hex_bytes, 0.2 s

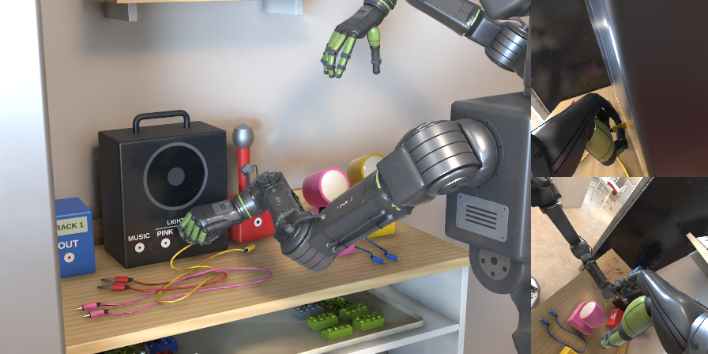R 194 215 1727, -6 100 3, -79 -3 -61, 96, tips 15 -12 123, 21 106 124, 4 106 126, -12 107 121, -28 104 102. L -167 589 1688, -49 85 22, 81 34 48, 0, tips 18 -35 107, 19 -54 109, 6 -46 62, -10 -44 56, -22 -42 50. Base. Camera 627, 0 25 97, 100 0 0

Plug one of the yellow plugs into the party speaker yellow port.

8057FE7FE800800800000800800800800800800800800800800800800800800800800800800800800800FFF800800800800800800800800800800800800800800800800800800
